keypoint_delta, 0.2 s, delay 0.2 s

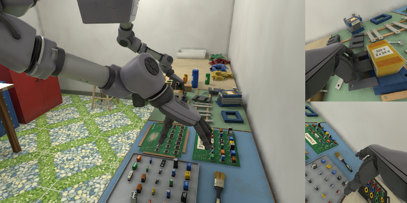R 77 316 461, 0 100 0, 100 0 0, 96, tips 15 -12 123, 26 105 124, 5 106 125, -16 106 122, -40 102 103. L 166 503 1293, -5 96 -27, -100 -3 9, 18, tips 14 -24 124, 23 -70 126, 5 -45 63, -12 -43 56, -28 -40 51. Base. Camera 1316, -1 40 92, 100 2 0

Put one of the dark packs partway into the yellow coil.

R500500500t500500500 L492499483520500496490499500t505477493i498522493m500500500r500500500l500500500 B500500500
